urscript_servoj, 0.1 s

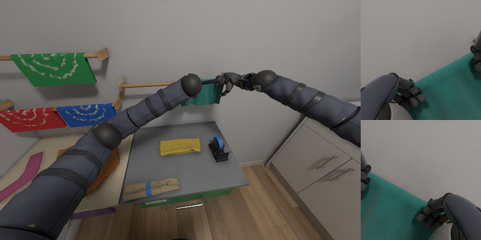R joints 93 51 -83 91 60 -38 47, 713 -203 1141, 45 29 -85, 86 13 50, 46, tips 15 16 125, 21 77 125, 4 77 125, -13 78 122, -27 80 109. L joints 79 4 -63 83 13 -81 72, 692 -66 1142, 51 -15 -85, -86 -12 -50, 45, tips 15 -16 125, 21 -77 125, 4 -77 126, -13 -78 122, -28 -79 110. Torso joints 685. Base. Head 0 39. Camera 136 -1 1408, 78 0 -63, 0 -100 0
servoj([1.6204, 0.8898, -1.4407, 1.5845, 1.0434, -0.6552, 0.8130]) # right
rq_move(133) # right
set_thumb([0.015, 0.016, 0.125]) # right
set_index([0.021, 0.077, 0.125]) # right
set_middle([0.004, 0.077, 0.125]) # right
set_ring([-0.013, 0.078, 0.122]) # right
set_little([-0.027, 0.080, 0.109]) # right
servoj([1.3794, 0.0771, -1.0983, 1.4413, 0.2320, -1.4207, 1.2513]) # left
rq_move(135) # left
set_thumb([0.015, -0.016, 0.125]) # left
set_index([0.021, -0.077, 0.125]) # left
set_middle([0.004, -0.077, 0.126]) # left
set_ring([-0.013, -0.078, 0.122]) # left
set_little([-0.028, -0.079, 0.110]) # left
set_torso([0.685])
set_base([0.000, 0.000, 0.0000])
set_head([-0.0008, 0.6808])

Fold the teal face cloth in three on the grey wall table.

servoj([1.6250, 0.8674, -1.4394, 1.5440, 1.0606, -0.6495, 0.7891]) # right
rq_move(134) # right
set_thumb([0.015, 0.017, 0.125]) # right
set_index([0.021, 0.076, 0.125]) # right
set_ring([-0.012, 0.078, 0.122]) # right
set_little([-0.027, 0.079, 0.109]) # right
servoj([1.3886, 0.0692, -1.0924, 1.4015, 0.2342, -1.3928, 1.2397]) # left
set_little([-0.028, -0.080, 0.109]) # left
set_base([0.000, 0.000, -0.0001])
